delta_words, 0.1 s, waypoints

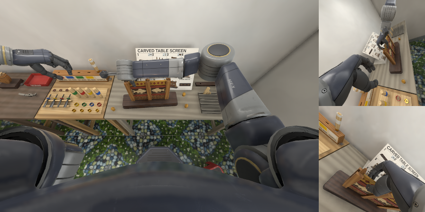R -145 485 412, 1 100 3, -10 -3 99, 20, tips 15 29 125, 23 64 125, 7 65 126, -10 41 61, -22 40 55. L -421 351 344, 17 98 12, -81 21 -55, 30, tips 15 -25 124, 24 -69 125, 6 -70 126, -10 -40 66, -22 -39 60. Base. Head 0 62. Camera 708, 0 88 47, 100 0 0

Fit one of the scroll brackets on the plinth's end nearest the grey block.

R up 2 open 1t500500500i500500500m500500500r500500503l500500502 L right 0 open 1t500500500i500499500m500500500r500500499l500500500 B500500500 E498499
